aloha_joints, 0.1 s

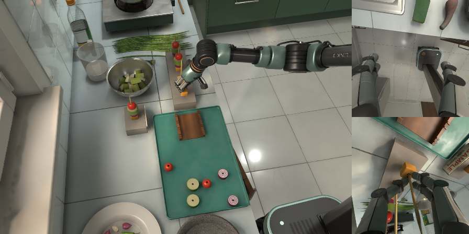R joints 21 44 73 32 -78 -37, 554 -602 104, 29 -23 -93, 88 45 17, 5, tips 0 -12 146, 12 10 147, -12 10 147. L joints -21 136 122 -59 49 -61, 411 362 278, 0 0 -100, 0 -100 0, 126, tips 0 75 145, 12 -74 147, -12 -74 147. Torso joints 775. Base. Camera 734 153 1014, -10 -56 -82, -97 23 -3
[-0.365, 2.377, 2.128, -1.036, 0.851, -1.062, 1.00, 0.000, 0.075, 0.145, 0.012, -0.074, 0.147, -0.012, -0.074, 0.147, 0.360, 0.775, 1.268, 0.550, -1.361, -0.649, 0.04, 0.000, -0.012, 0.146, 0.012, 0.010, 0.147, -0.012, 0.010, 0.147, 0.775, 0.000, 0.000, 0.000]

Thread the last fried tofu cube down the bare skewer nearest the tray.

[-0.366, 2.380, 2.127, -1.032, 0.849, -1.064, 1.00, 0.000, 0.075, 0.145, 0.012, -0.074, 0.147, -0.012, -0.074, 0.147, 0.356, 0.754, 1.233, 0.534, -1.324, -0.664, 0.07, 0.000, -0.014, 0.147, 0.012, 0.011, 0.147, -0.012, 0.010, 0.147, 0.775, 0.000, 0.000, 0.000]
